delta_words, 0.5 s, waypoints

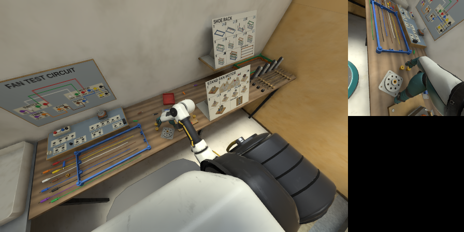R -44 650 379, 0 100 0, -98 0 19, 96, tips 15 -11 123, 24 103 125, 6 104 126, -10 40 65, -21 39 60. Base. Head -29 55. Camera 1553, 0 82 57, 100 0 0

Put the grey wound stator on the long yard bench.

R right 20 up 60 away 20 cw 25t500500500i500502499m500500500r500500500l500500499 B500500500
